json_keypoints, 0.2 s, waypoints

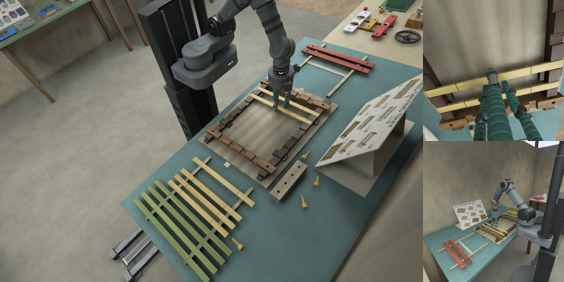R 443 105 29, 0 0 -100, -86 -51 0, 39. Base. Camera 898 -584 869, -53 33 -78, 70 69 -18
{"arm": {"points": [442.8, 104.8, 148.8, 468.7, 119.8, 28.9, 418.0, 89.7, 28.7]}, "base": [0.0, 0.0, 0.000]}

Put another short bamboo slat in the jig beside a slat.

{"arm": {"points": [442.8, 103.4, 162.8, 470.5, 119.4, 42.9, 416.4, 87.3, 42.7]}, "base": [0.0, -0.1, 0.000]}
